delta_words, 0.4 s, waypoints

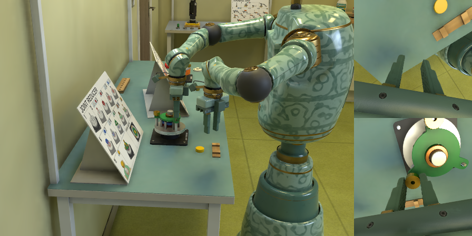R 8 590 1510, 0 100 0, 6 0 100, 25. L 128 573 1326, 0 100 1, 79 0 62, 30. Base. Camera 1538, 1 37 93, 100 -2 0

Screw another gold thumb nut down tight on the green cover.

R right 1 down 5 away 1 tipaway 1 close 25 L right 0 B500500500
